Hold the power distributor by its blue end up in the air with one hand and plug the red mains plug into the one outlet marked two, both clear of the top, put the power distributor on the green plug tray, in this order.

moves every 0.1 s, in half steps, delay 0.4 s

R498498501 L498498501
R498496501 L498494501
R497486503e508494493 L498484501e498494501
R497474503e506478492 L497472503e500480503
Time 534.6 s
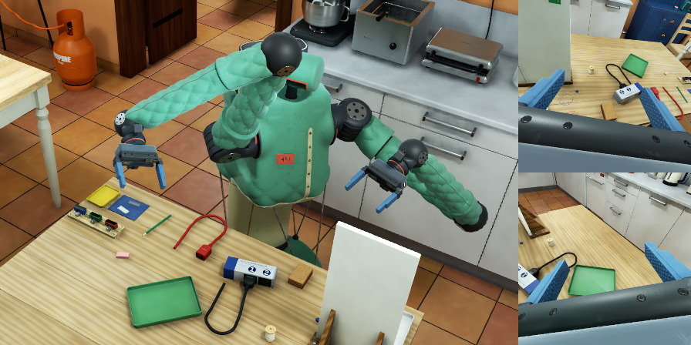C538 R441793602530535411415467459110e531708651 L596798606428535440435498576110e712869677

R497462503e505466490 L498460504e500468503
R497454503e509464492 L498454504e498464501
R498446501e514464498 L498446501e499456496
R498450501e513466497 L498450501e497460497
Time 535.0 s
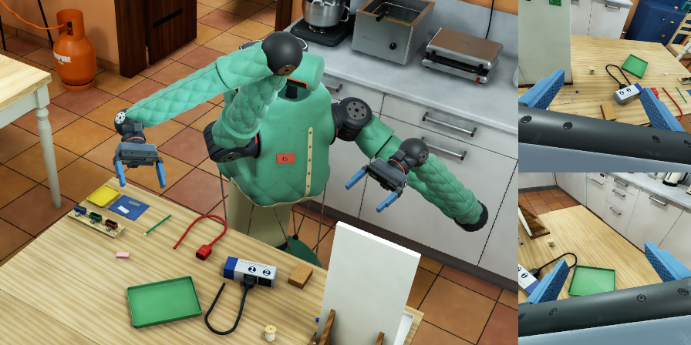C538 R441790602530535411415467459110e531705651 L596795605428535440435498576110e712866677

R498456501e509466495 L498454501e497464500
R498458501e508466493 L498458501e498466501
R498456501e509466492 L497456503e498464501
R498458504e508466491 L497456503e498464501
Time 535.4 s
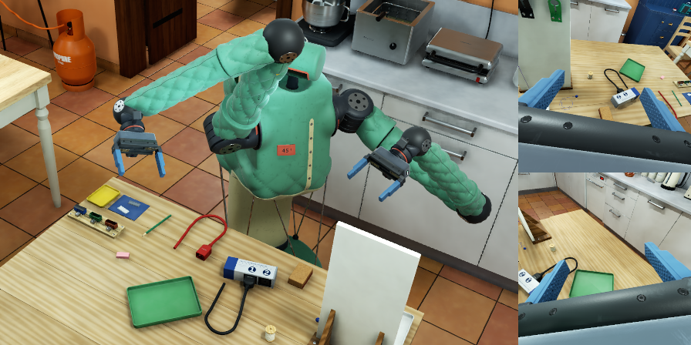C538 R441781602530535411415467459110e531698652 L596786606428535440435498576110e712859677

R497458503e506464492 L498456501e498464501
R497458503e506464492 L498458501e498466501
R498458501e506464492 L498456501e498464501
R498458501e509464492 L497456503e498464501
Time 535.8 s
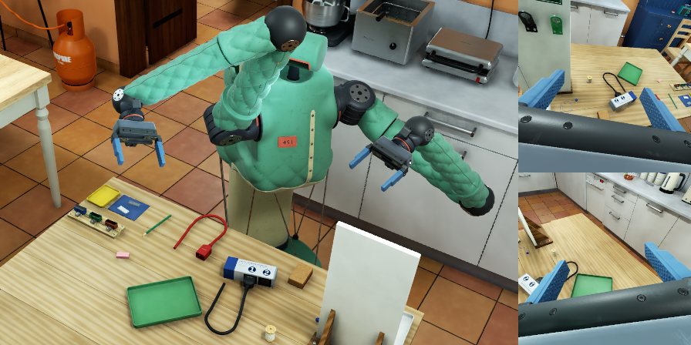C538 R442771602530535411415467459110e532689652 L596777606428535440435498576110e712850677

R497458503e508466491 L497458503e498466501
R497458503e509466492 L498458501e498466501
R498458501e509466492 L498456501e498466501
R498462501e506466489 L497460503e498468504
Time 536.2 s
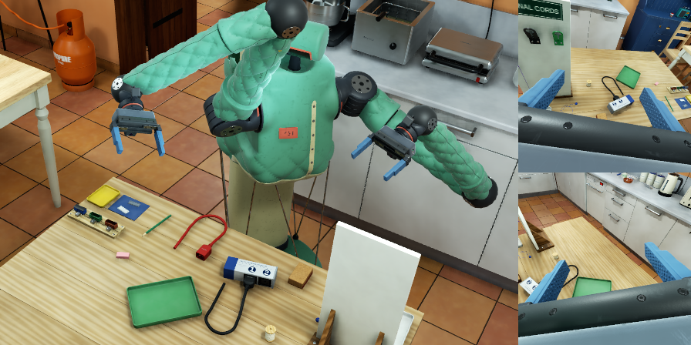C538 R442762602530535411415467459110e532680652 L596768605428535440435498576110e712840677

R497468503e501466486 L497468503e498474507
R497480503e502480487 L498480501e498486507
hold
hold
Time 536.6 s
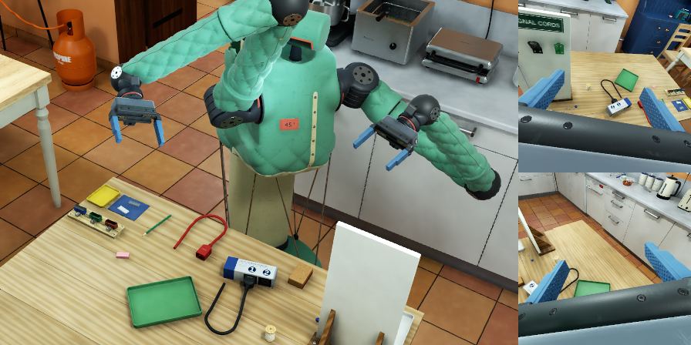C538 R442754601530535411415467459110e532671652 L596759605428535440435498576110e712831677

hold
hold
hold
R502510499501498502500 L484508506
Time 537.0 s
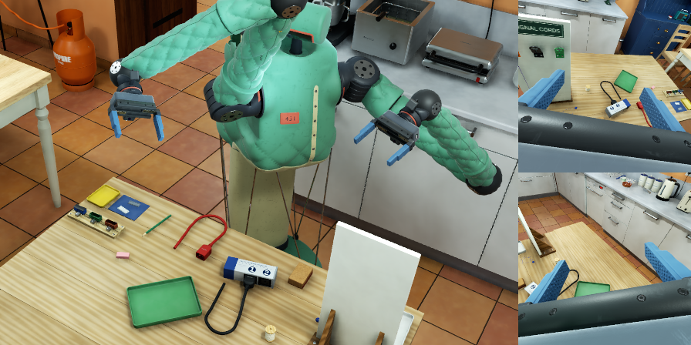C538 R441751602530535411415468459110e530665651 L596756605428535440435498576110e712827678

R506524492504494502500 L470522505502498499500
R512538484507492502500 L454538503505496496500
R516552478511488504463 L439550503506494495460
R519566473512484505500 L426562506506494495460
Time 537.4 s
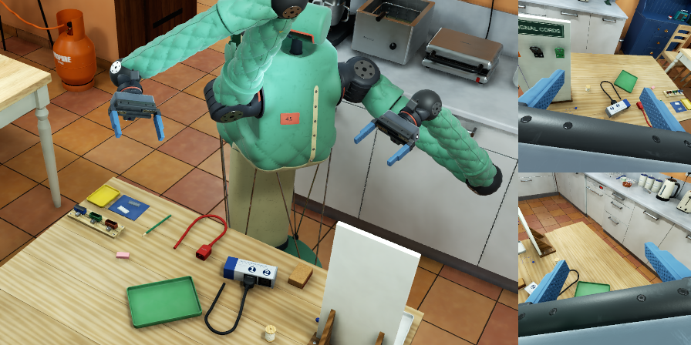C538 R442751601530535411415467459110e531665651 L596756606428535440435498576110e712827678

R522572470512484505500 L422566508505494493460
R525578470514484507500e504542438 L417568512506494492460
R526578472515482505500 L420568512508492493470
R531580475515482505500 L418570513506492495500
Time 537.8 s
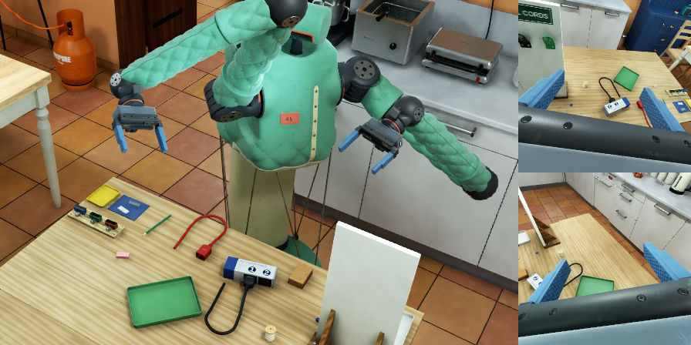C538 R445761597536541416419468450095e530668644 L585766606431538439433497574110e708829674

R533578479514482507500 L423570512506494495500
R536576487514482507500 L425570515508494493500
R540576491514482507500 L425568518508494493500
R544578499514484507500 L422568520506494495500
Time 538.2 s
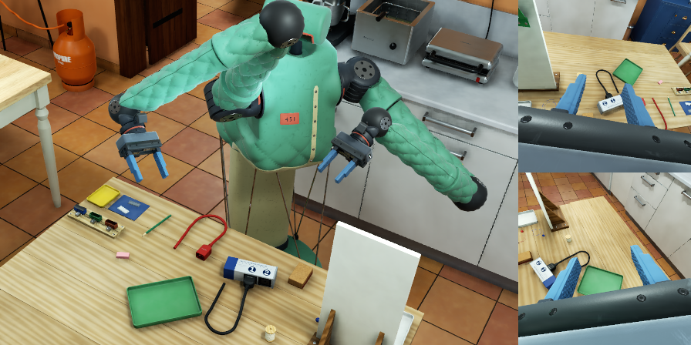C538 R451779590544552427428472437073e528676631 L567782608437545437429497570053e698834665

R545576506514484507500e534552463 L424568519506494495500
R550576512514484507500 L425572521506492495500
R550572515512484505500 L425570521506492495500
R551568519512486505500 L426568522508494493500
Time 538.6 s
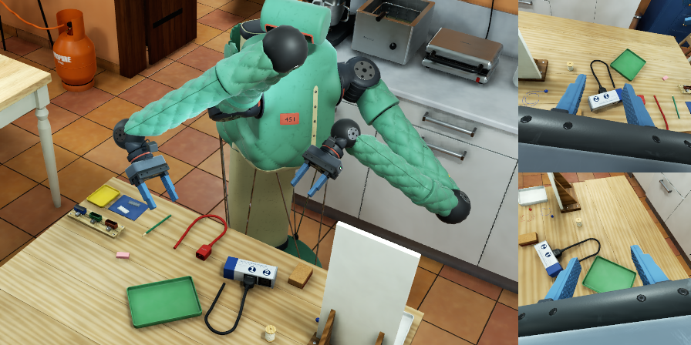C538 R459797586551561439439476425073e531687620 L550798611442551437425497566053e684842657

R552570523512486505500 L425570523508494493500
R552570526512484505500 L425570523506494495500
R552566529512486505500 L426570522506494495500
R555568532512486505500 L423572525508494493500
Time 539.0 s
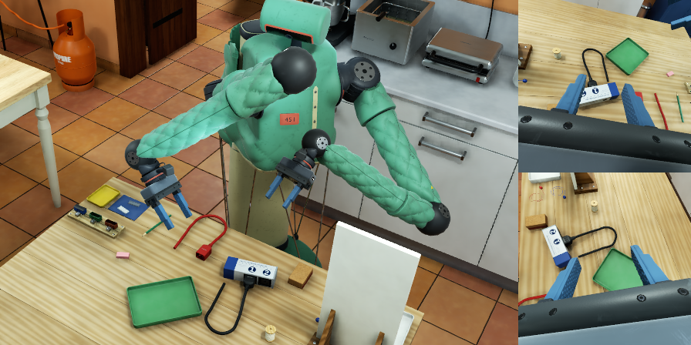C538 R471816588555570453450482415073e540700611 L531816615448557436421497561053e664852650

R556566533510486505500 L425570523508492493500
R552564532510488505500 L428568524506492495500e439520495
R552562532512488505500 L428568524506494495500e457478472
R549558529511488504500 L429566522506494495500e468436445
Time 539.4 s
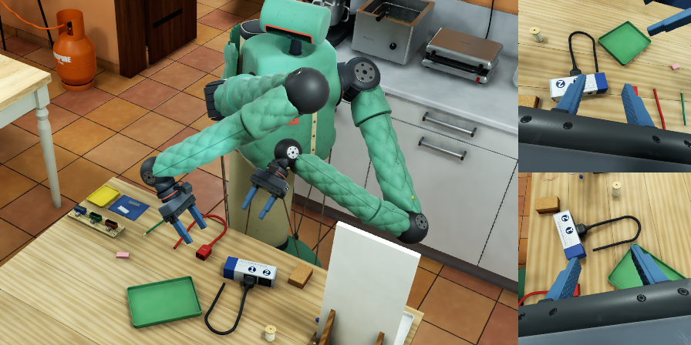C538 R481830593556575465459488409073e547709608 L516831619453562437418498558053e651859648

R545554527508488503500 L433564521506494495500e464422438
R535542522507490505500 L444554518506496495500e463444455
R530534519505492503500 L451544517505498496500e464452465
R522524516504494502500 L465530515503498497500e474472480
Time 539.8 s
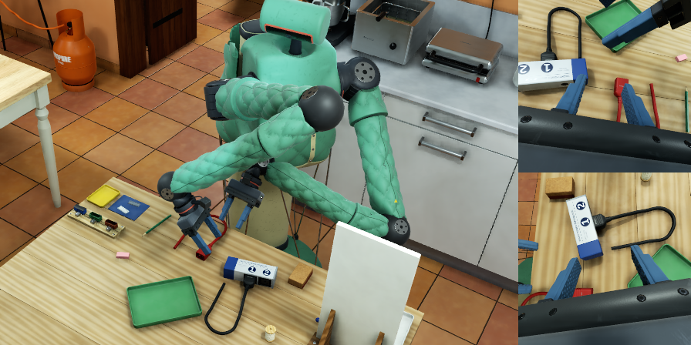C538 R493845599557579477469495405073e557720606 L500846624460567437415499553053e636861645

R516516512503496500500 L478520508e485494495
L490508506503500500500e497504503
hold
hold
